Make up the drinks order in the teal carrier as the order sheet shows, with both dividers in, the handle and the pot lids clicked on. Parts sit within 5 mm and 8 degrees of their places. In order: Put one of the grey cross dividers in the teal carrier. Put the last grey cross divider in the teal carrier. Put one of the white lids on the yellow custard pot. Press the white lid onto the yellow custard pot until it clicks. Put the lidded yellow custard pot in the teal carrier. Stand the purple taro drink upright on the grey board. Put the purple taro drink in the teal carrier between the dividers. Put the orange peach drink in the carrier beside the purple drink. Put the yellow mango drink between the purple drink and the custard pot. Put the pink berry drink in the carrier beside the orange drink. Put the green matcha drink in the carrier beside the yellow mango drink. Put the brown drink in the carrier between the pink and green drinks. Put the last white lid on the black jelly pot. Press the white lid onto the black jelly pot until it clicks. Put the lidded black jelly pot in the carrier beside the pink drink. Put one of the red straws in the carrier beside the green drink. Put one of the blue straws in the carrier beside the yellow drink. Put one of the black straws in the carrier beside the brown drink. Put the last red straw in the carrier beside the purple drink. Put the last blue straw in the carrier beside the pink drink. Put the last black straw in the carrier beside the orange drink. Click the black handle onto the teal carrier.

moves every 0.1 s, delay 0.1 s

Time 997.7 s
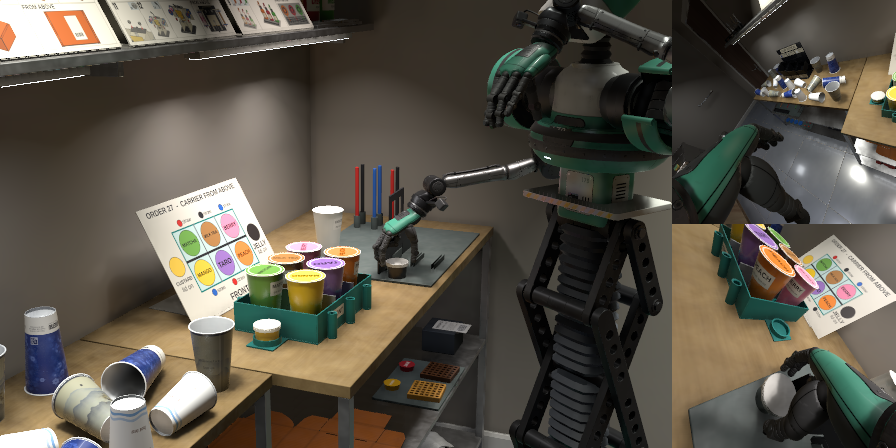C515 R539675801499600502404500473073t515503624i524590625m506591625r490540566l479539559e643608820 L580556639501600500584499554096t515512623i521394624m504394625r487393622l472396602e669540613

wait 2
R500499500t500503500i500497500m500497500
Rt500509500i500492500m500492500
R500499500t500512500i500488500m500488500
Rt500512500i500488500m500488500
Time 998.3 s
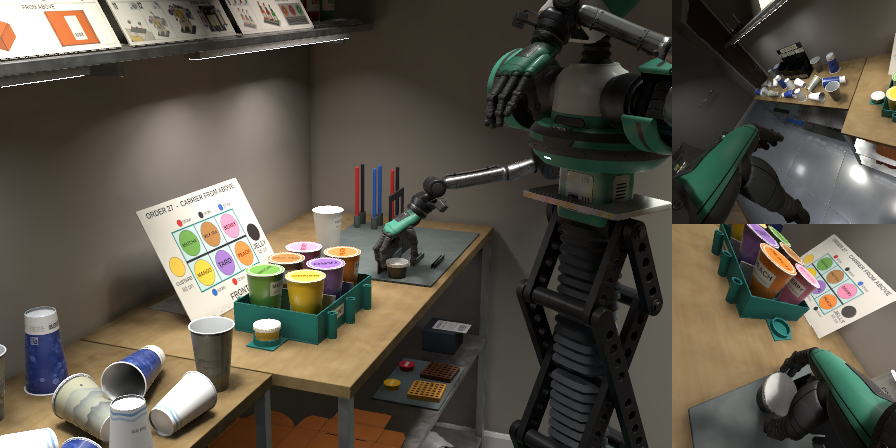C515 R539676801499600502404500473066t515506624i524587625m506587626r490540566l479539559e643608820 L580556639501600500584499554096t515512623i521394624m504394625r487393622l472396602e669540613

Rt500499500i499500500m500500499
Rt500509500i499499500m500498499r500500499l500500499
Rt501518498i499495499m500494498r500500497l500500497
Rt501523497i500490499m500490498l501500497
Rr500500497
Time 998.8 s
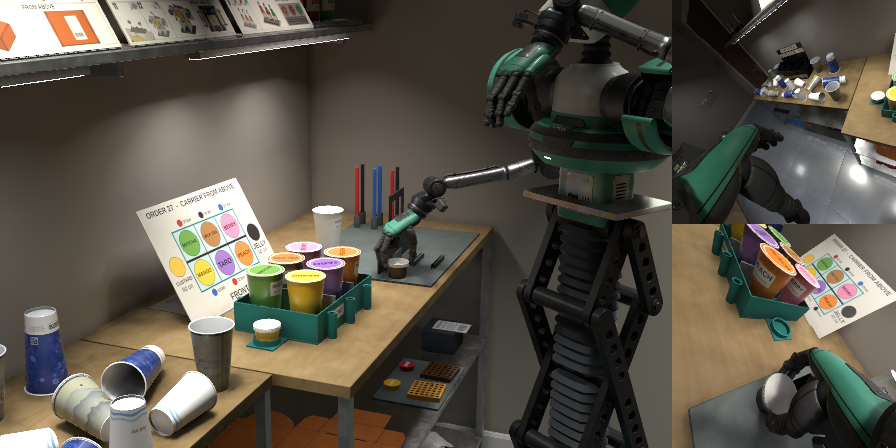C515 R539675801499600502404500473055t515512625i523582625m506583625r490540564l478539557e643608820 L580556639501600500584499554096t515512623i521394624m504394625r487393622l472396602e669540613

Rt501522497i499488499m500487498r500500497l501501498
Rr500500497l500500498
R500496500r500500497l500500498
R500486500r500500497l500500498
